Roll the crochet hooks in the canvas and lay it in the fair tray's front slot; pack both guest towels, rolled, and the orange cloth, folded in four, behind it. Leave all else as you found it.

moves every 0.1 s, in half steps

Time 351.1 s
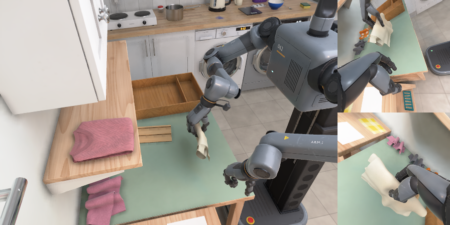C539 R525678436518598500406517472005t517537623i525559624m506558624r486558621e551642533 L553682369512598483557479421043t517483624i526423625m506424625r487460567e633589330

R492478559480502502500e537492581
R494480557486502503500e536488571
R494482557494500503500
R496486557498500502500
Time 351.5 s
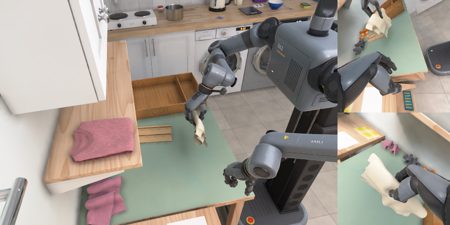C539 R523674448516598489405512471005t517537623i525559624m506558624r486558621e559639549 L553682369512598483557479421043t517483624i526423625m506424625r487460567e633589330

R496490559498500502500
R496490561496500502500
R496490561496500504500
R498490561496500504500
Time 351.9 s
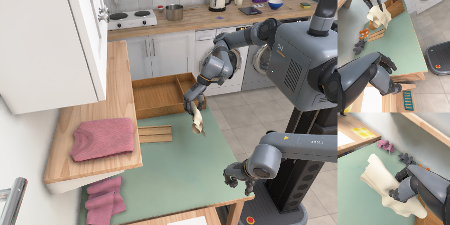C539 R522672461513598487405509471005t517537623i525559624m506558624r486558621e568634562 L553682369512598483557479421043t517483624i526423625m506424625r487460567e633589330

R498490561
R496490561498500502500e543450550
R496492559496500504500e556478540
R496494557e578550518
